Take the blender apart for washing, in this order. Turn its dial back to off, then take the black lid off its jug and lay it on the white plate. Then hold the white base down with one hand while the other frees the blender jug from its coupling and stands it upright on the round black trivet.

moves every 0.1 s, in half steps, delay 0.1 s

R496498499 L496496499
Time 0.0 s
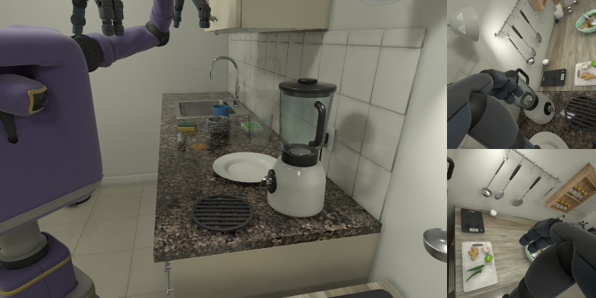C522 R450494380499600499583500444083t517489604i526592607m507592607e385467334 L482488465500600500417500556083t517511604i526408607m507408607e443493531

hold
L496498499
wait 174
R496500499 L496500499
R496510499e500510500 L496510499e498508502
R496526497e500524500 L496526497e496522501
R496542497e500536498 L496540497e498538502
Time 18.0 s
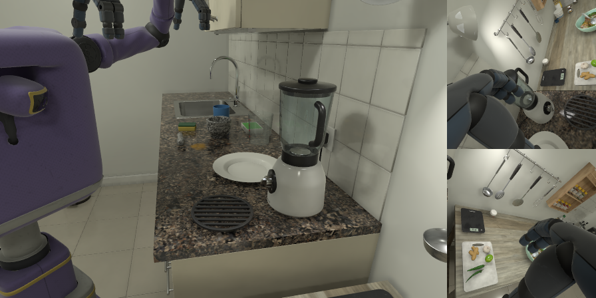C522 R450497380499600499583500444083t517489604i526592607m507592607e385469334 L482491465500600500417500556083t517511604i526408607m507408607e442496531

R498550498e503542496 L498550498e502550500
R498550500e505544495 L498550500e504552501
R496542499e505540497 L496542501e502546498
R494538499e505540497 L496536499e502540498
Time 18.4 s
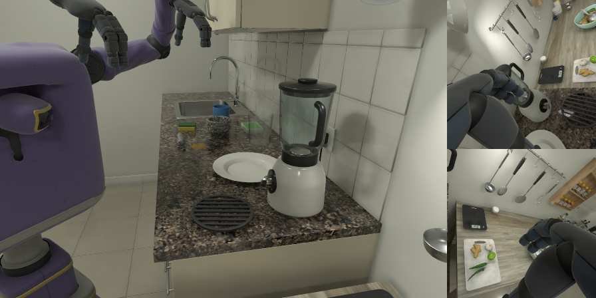C522 R450508380499600499583500444083t517489604i526592607m507592607e385478333 L482502465500600499417500556083t517511604i526408607m507408607e443507531

R494536499e505540497 L494534499e502538498
R496536499e504538499 L494534499e502540498
R496532499e504536501 L496532501e500536498
R496522501e504530501 L496522501e496524499
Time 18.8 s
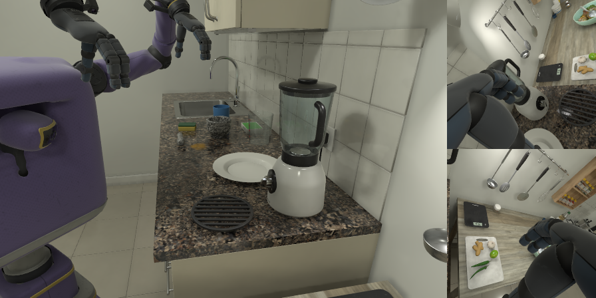C522 R450515380499600499583500444083t517489604i526592607m507592607e386484333 L482509465500600500417500556083t517511604i526408607m507408607e443513531

R494506501e502514502 L494506501e494508501
hold
hold
hold
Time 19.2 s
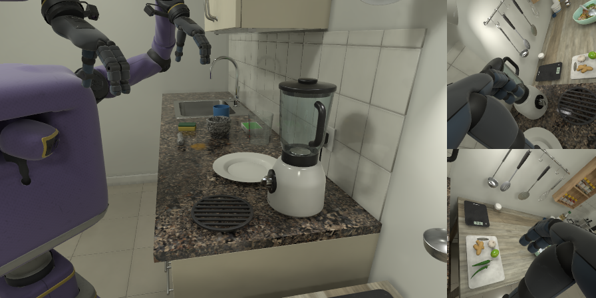C522 R450517380499600499583500444083t517489604i526592607m507592607e386488333 L482511465500600499417500556083t517511604i526408607m507408607e442516531

hold
hold
L498500500
L504506501503502496500
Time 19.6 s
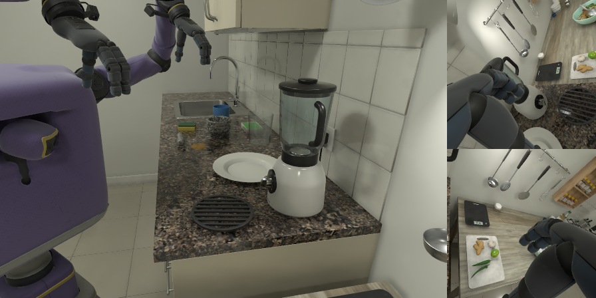C522 R450517380499600499583500444083t517489604i526592607m507592607e386488333 L482512465500600499417500556083t517511604i526408607m507408607e442517531

L516514500507506495500
L528524500509508493500
L538536502512512490500
L546548501516516486500
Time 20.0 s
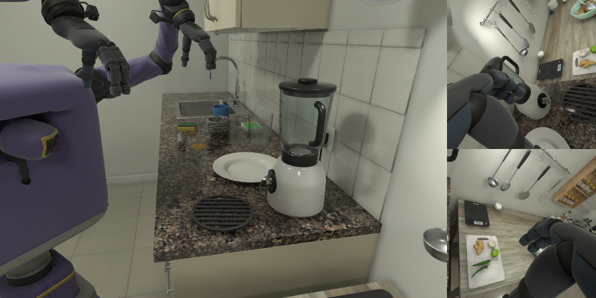C522 R450517380499600499583500444083t517489604i526592607m507592607e386488333 L489517466505600506421501561083t517511604i526408607m507408607e445521530

L552558502522518485500
L557566500527522484500
L561576499529526482500
L561584499533530481500e525558481
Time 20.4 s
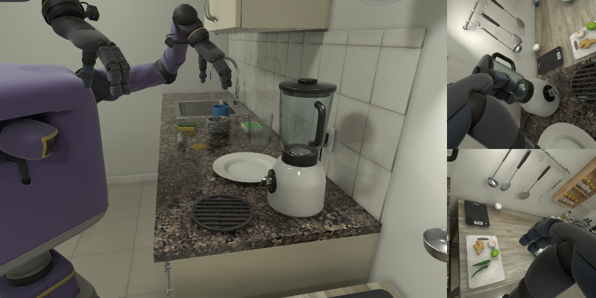C522 R450517380499600499583500444083t517489604i526592607m507592607e386488333 L502532466519596523432496573083t517511604i526408607m507408607e449529528

L559592497539534480500e523564479
L556596492542538476500e517564478
R496496499 L548600487546540476500e513568478
L541600482548542477500e512570473
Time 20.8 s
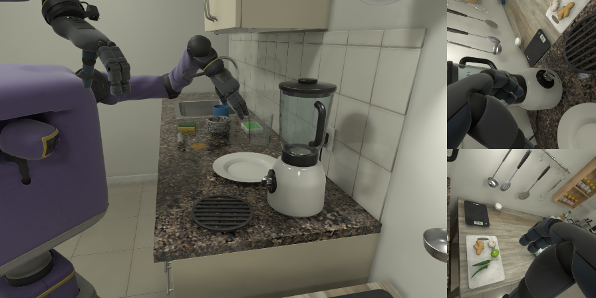C522 R450517380499600499583500444083t517489604i526592607m507592607e386488333 L515553465542580542452480585083t517511604i526408607m507408607e453544523

L536596475550546477500e511570469
L527592470552548477500e505572468
L517586464550548477500e501570468
L508580459550548479500e496566469
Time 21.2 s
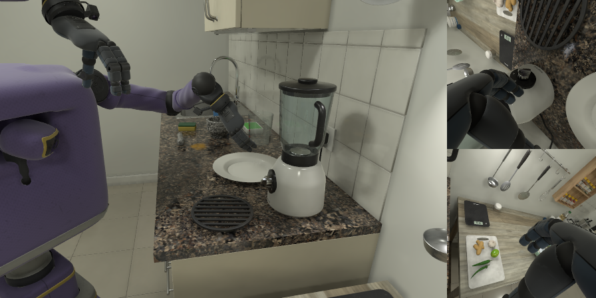C522 R450517380499600499583500444083t517489604i526592607m507592607e386488333 L523573459570553548477453585083t517511604i526408607m507408607e454559517

L500572456548546479500e493564467
L495562451546544478500e489560468
L489554450541542480500e488554470
L483542451537538481500e488548472
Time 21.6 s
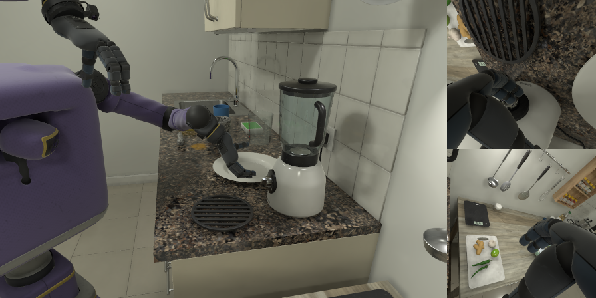C522 R450517380499600499583500444083t517489604i526592607m507592607e386488333 L523587448590526535495428569083t517511604i526408607m507408607e452571510

L481534453533534483500e487542476
L482526457528530486500e487536478
L483520465522524487500e488528482
L484516473518518490500e492520487
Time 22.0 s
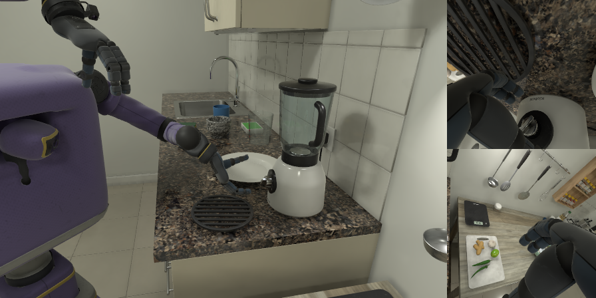C522 R450517380499600499583500444083t517489604i526592607m507592607e386488333 L520594438598510518499415552083t517511604i526408607m507408607e450579506

L487510480511512494500e494514489
L492502489505506497500e497508493
L494498497502502498500e500504498
hold
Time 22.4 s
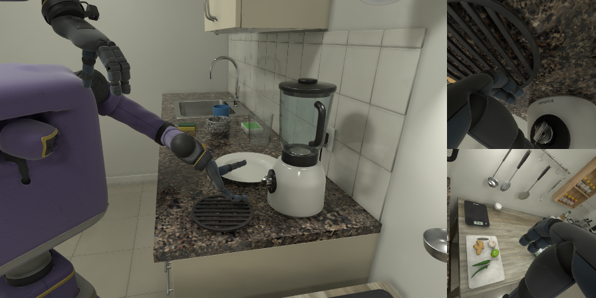C522 R450517380499600499583500444083t517489604i526592607m507592607e386488333 L519595435599506512500412548083t517511604i526408607m507408607e449581505

L498496500
hold
hold
hold
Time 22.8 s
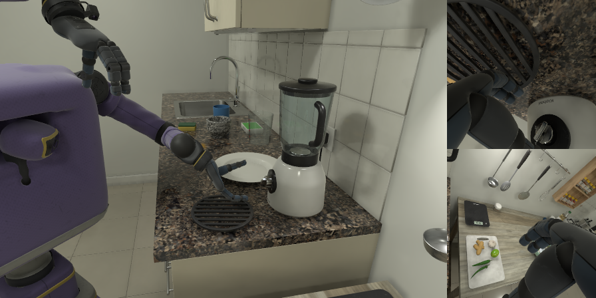C522 R450517380499600499583500444083t517489604i526592607m507592607e386488333 L519595435599506512500412547083t517511604i526408607m507408607e449581505

L496496499
L494494499
hold
hold
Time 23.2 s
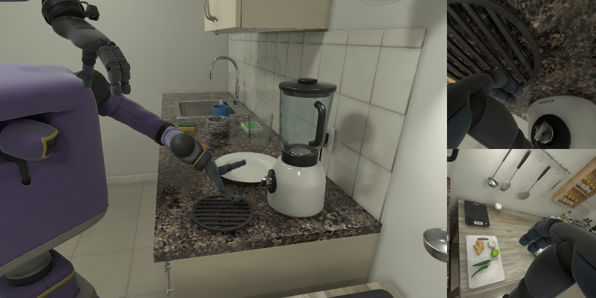C522 R450517380499600499583500444083t517489604i526592607m507592607e386488333 L518595435599506512500412547083t517511604i526408607m507408607e449581505

hold
hold
hold
hold
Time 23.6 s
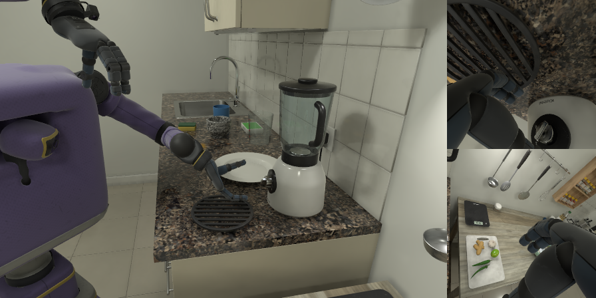C522 R450517380499600499583500444083t517489604i526592607m507592607e386488333 L518595435599506512500412547083t517511604i526408607m507408607e449581505

R496498499
hold
hold
hold
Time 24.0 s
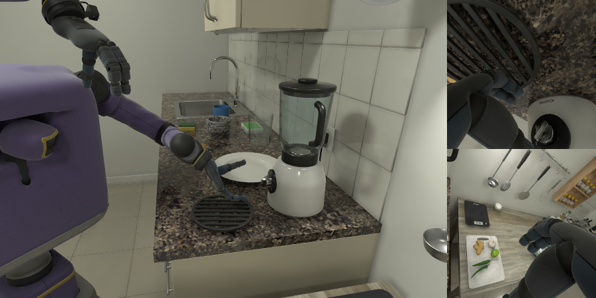C522 R450517380499600499583500444083t517489604i526592607m507592607e386488333 L518595435599506512500412547083t517511604i526408607m507408607e449581505

hold
hold
hold
hold
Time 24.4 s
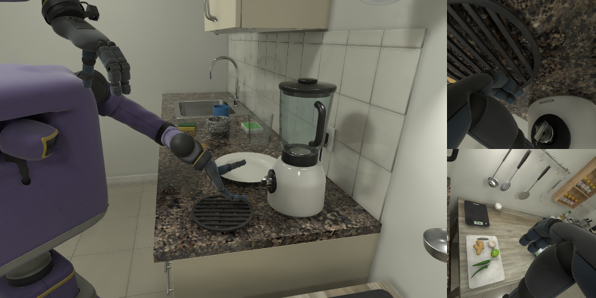C522 R450517380499600499583500444083t517489604i526592607m507592607e386488333 L518595435599506512500412547083t517511604i526408607m507408607e449581505

hold
hold
hold
hold
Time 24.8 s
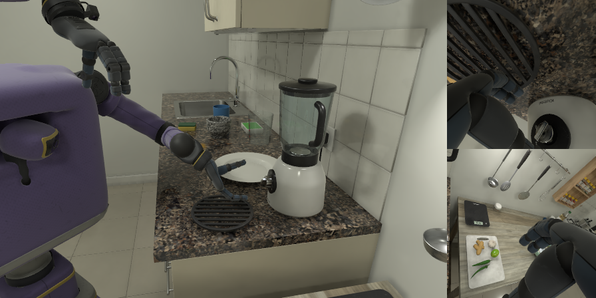C522 R450517380499600499583500444083t517489604i526592607m507592607e386488333 L518595435599506512500412547083t517511604i526408607m507408607e449581505

hold
hold
hold
hold
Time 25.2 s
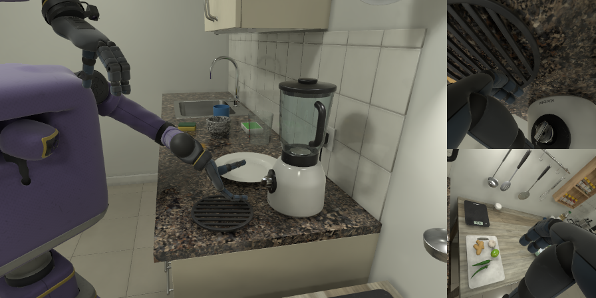C522 R450517380499600499583500444083t517489604i526592607m507592607e386488333 L518595435599506512500412547083t517511604i526408607m507408607e449581505

hold
hold
hold
hold
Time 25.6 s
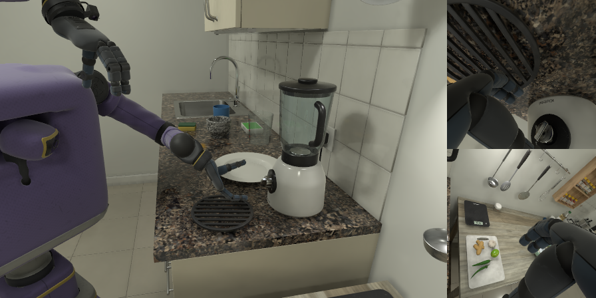C522 R450517380499600499583500444083t517489604i526592607m507592607e386488333 L518595435599506512500412547083t517511604i526408607m507408607e449581505

L529498498500502500500t500498501i500502500m500502500
L557500496500504500500t500489501i500512500m500512500
L563500497500504500500
L553500498t500486501i500512500m500512500
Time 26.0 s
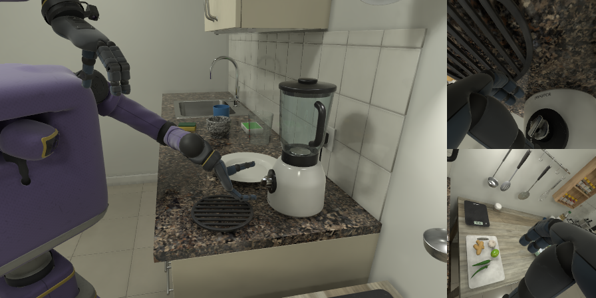C522 R450517380499600499583500444083t517489604i526592607m507592607e386488333 L528595435599506510501412547070t517503606i526417607m507417607e452580502

L542498500t500488500i500511500m500511500
L532498503t500488500i500512500m500512500
L518496503t500488500i500512500m500512500
L504496501500502500500t500489500i500512500m500512500
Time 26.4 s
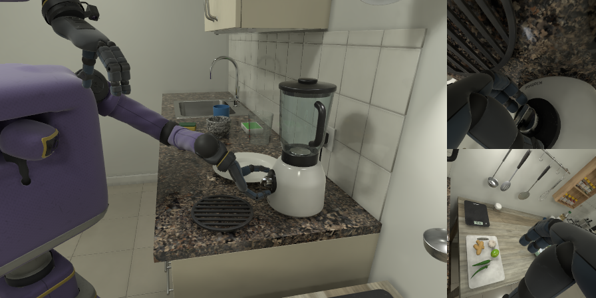C522 R450517380499600499583500444083t517489604i526592607m507592607e386488333 L536596435599506510501412547043t517489606i526430607m507430607e454579500

Lt500490500i500512500m500512500
Lt500491500i500506500m500506500
L496496499t500501500m500505500
Lt500497499i500503499m500502499
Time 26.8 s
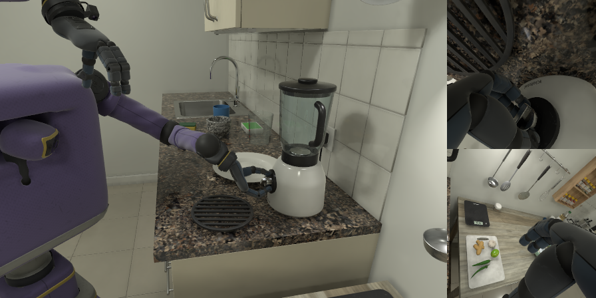C522 R450517380499600499583500444083t517489604i526592607m507592607e386488333 L536596435599506509501412547028t517482606i526438607m507438607e454579500

Lt501491497i500507497m500504498
Lt501486496i500510496m500506498
Lm500505498
Lt502486497i500511497m500507499
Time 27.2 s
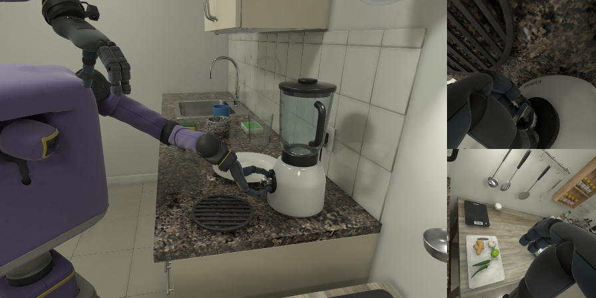C522 R450517380499600499583500444083t517489604i526592607m507592607e386488333 L536596435599506509501412547026t516481605i526440606m507440606e454579500

hold
hold
hold
hold
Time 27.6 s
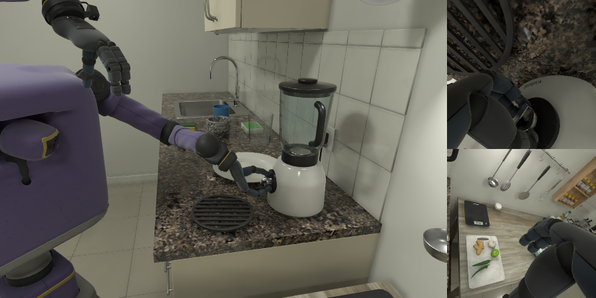C522 R450517380499600499583500444083t517489604i526592607m507592607e386488333 L536596435599507509502412547026t516481605i526440607m507440607e454579500

L496494499
hold
hold
L496492499476498497500
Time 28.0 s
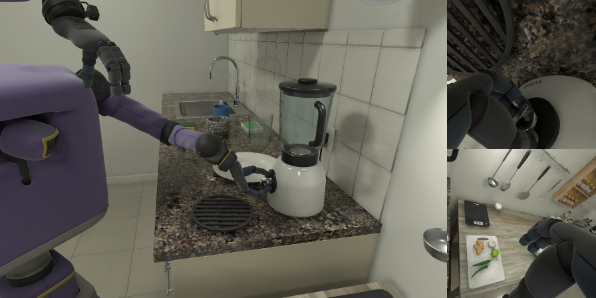C522 R450517380499600499583500444083t517489604i526592607m507592607e386488333 L536596435599507509502412547025t516481605i526440607m507440607e454579500

L496492499454496493500
L496494499446496494500
L496494499446496494500
L496494499446496494500e459536502
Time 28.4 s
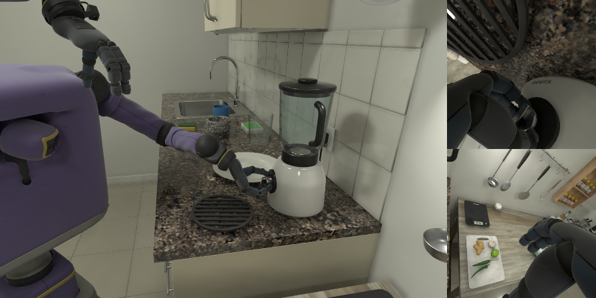C522 R450517380499600499583500444083t517489604i526592607m507592607e386488333 L536596435599507509498431573025t516481605i526440607m507440607e450581503

L498496498446496494500
L498496500446498494500
L496496499450498495500
L498498500468498495500
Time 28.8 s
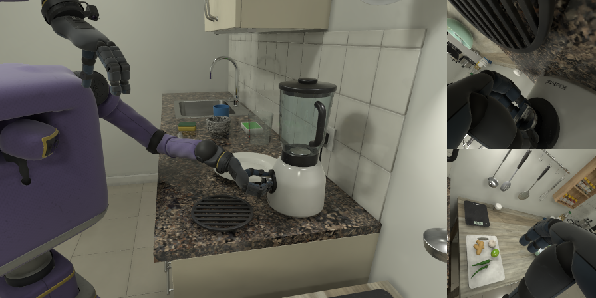C522 R450517380499600499583500444083t517489604i526592607m507592607e386488333 L536595435599507509494470595025t516482605i526441607m507441607e438591503

hold
Lt506485497m500505498
hold
Lt505489498i500507498m500504499
Lt501496500i500502500m500501500
Lt500501500i500499500m500499500
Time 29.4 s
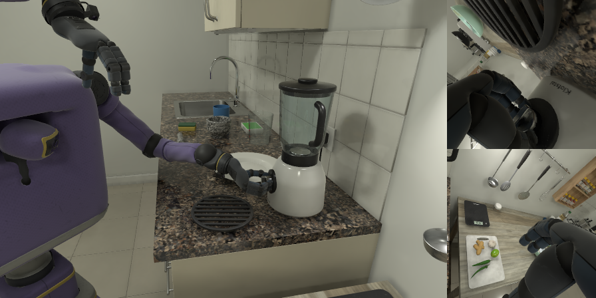C522 R450517380499600499583500444083t517489604i526592607m507592607e386488333 L536596435599506509493474596026t514483605i526441607m507441607e437592502

Lt500503500i500497500m500497500
Lt500504500i500495500m500495500
Lt502512500i500485500m500487500
Lt502510500i500487500m500489500
Lt502506500i500492500
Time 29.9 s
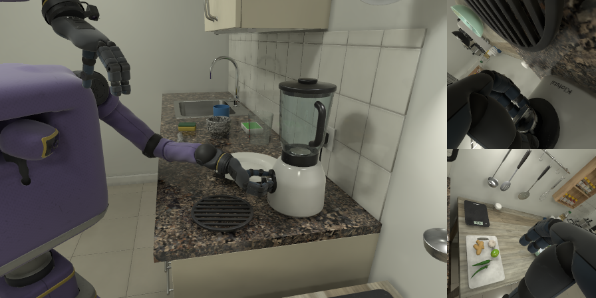C522 R450517380499600499583500444083t517489604i526592607m507592607e386488333 L536595435599506509493474596042t515490606i526432607m507432607e437592502

L496496499
Lt501499500
L494496499
L476492498
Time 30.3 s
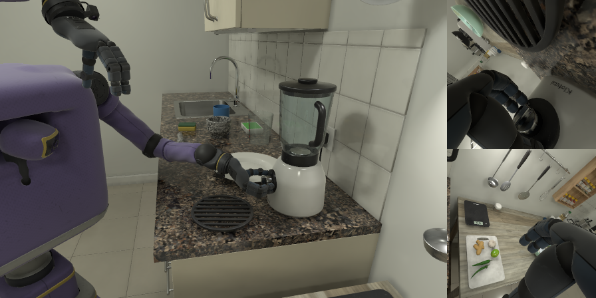C522 R450517380499600499583500444083t517489604i526592607m507592607e386488333 L536595435599506509493474596050t516493605i526427607m507427607e437592502

L456490498
L448488496
L448486494
L448488494
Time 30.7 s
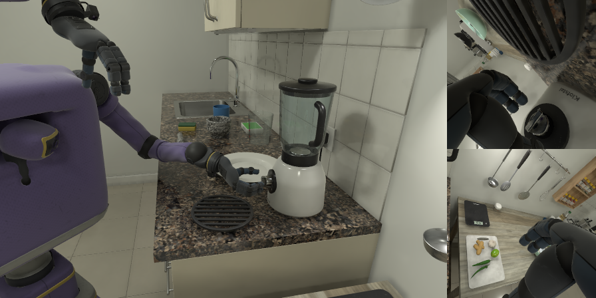C522 R450517380499600499583500444083t517489604i526592607m507592607e386488333 L526593434599506509493474596050t516492605i526427607m507427607e431595504

L452490497
L468492497
hold
hold
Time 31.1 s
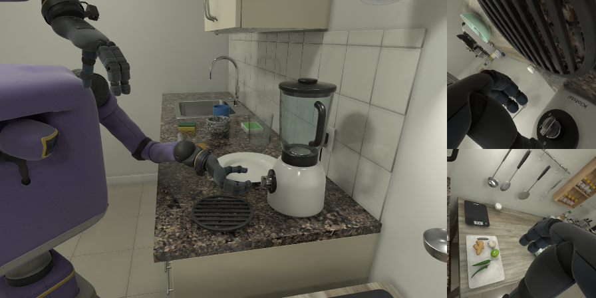C522 R450517380499600499583500444083t517489604i526592607m507592607e386488333 L520592434599506509493474596050t516492605i526427607m507427607e426596504

hold
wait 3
L498498500
hold
hold
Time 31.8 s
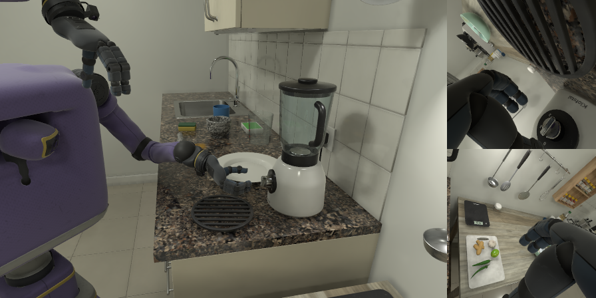C522 R450517380499600499583500444083t517489604i526592607m507592607e386488333 L520593434599506509493474596050t516492605i526427607m507427607e426596504

hold
Lt507497501i500497500m500497500
Lt529482498i500486500m500486500
Lt545461487i500467496m500467496
Lt541443471i500452483m500452483
Lt512436461i500458479m500458479
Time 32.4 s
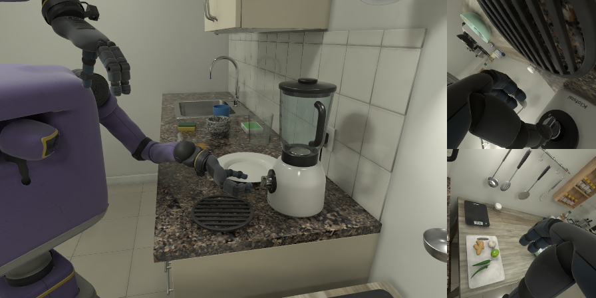C522 R450517380499600499583500444083t517489604i526592607m507592607e386488333 L520593434599506509493474596049t552471601i526406606m507406606e426596504

Lt492452467
Lt485473482
Lt492492495i500499499m500499499
Lt498499501i500512509m500512509
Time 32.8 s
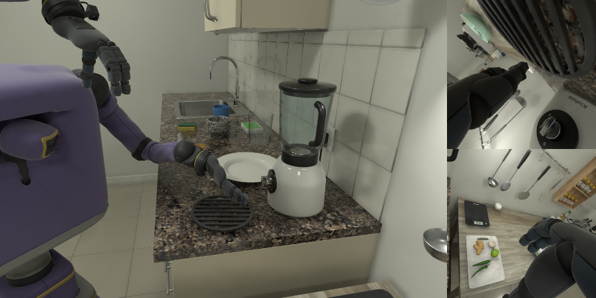C522 R450517380499600499583500444083t517489604i526592607m507592607e386488333 L520593434599506509493474596027t556415565i526372587m507372587e426596504

Lt502503502i500531516m500531516
Lt502503503i500542514m500542514
Lt502503502i500537506m500537506
Lt503503501
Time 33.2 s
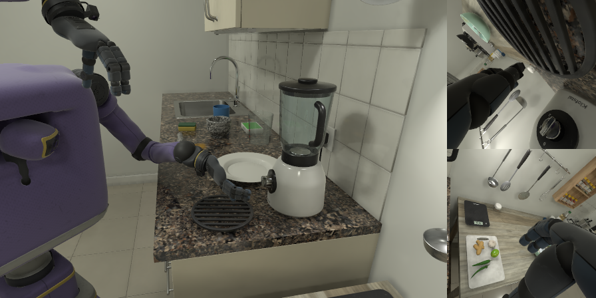C522 R450517380499600499583500444083t517489604i526592607m507592607e386488333 L520593434599506509493474596000t557417567i526406603m507406603e426596504

Li500510498m500510498
Li500504499m500504499
hold
L501496508507502495500
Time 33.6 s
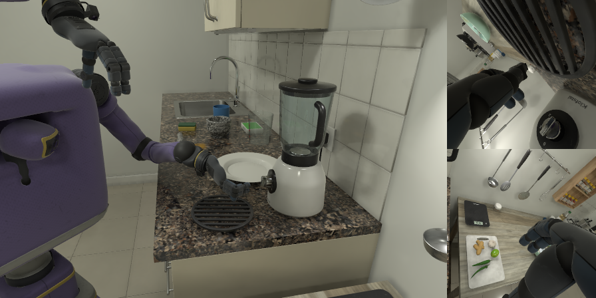C522 R450517380499600499583500444083t517489604i526592607m507592607e386488333 L520593434599506509493474596000t559419568i526421602m507421602e426596504

L508494527520504489500
L512492542529506482500
L516492545531508480500
L516494545531508480500
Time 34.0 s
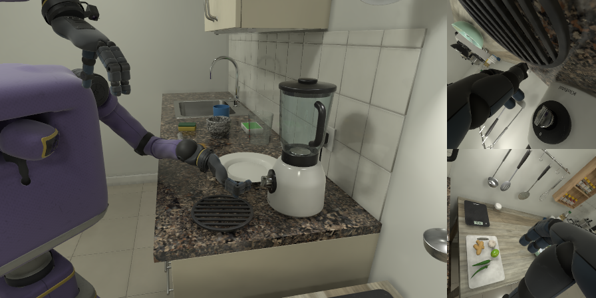C522 R450517380499600499583500444083t517489604i526592607m507592607e386488333 L522592440600496505493460592000t559419568i526421602m507421602e428589513

L516492545531508480500
L514492544533508481500
L516492545533508481500
L515492547531508480500
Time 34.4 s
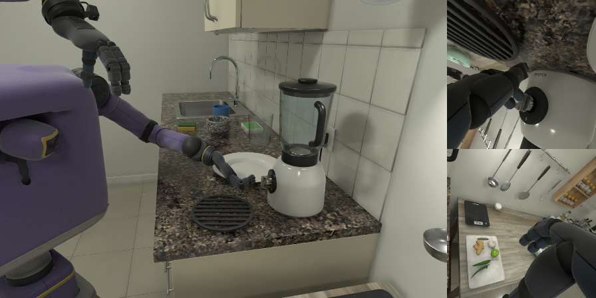C522 R450517380499600499583500444083t517489604i526592607m507592607e386488333 L526591449598483498492443582000t559419568i526422602m507422602e430582520

L515492547531508480500
L516492545531508480500
L516492545531508480500
L516492545531508480500
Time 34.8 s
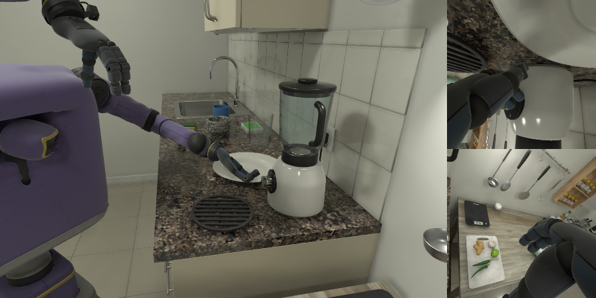C522 R450517380499600499583500444083t517489604i526592607m507592607e386488333 L530590459594469484487425565000t559419568i526422602m507422602e430571528

L518492543531508480500
L519492539531506478500
L519492533531506478500
L520494527531508480500
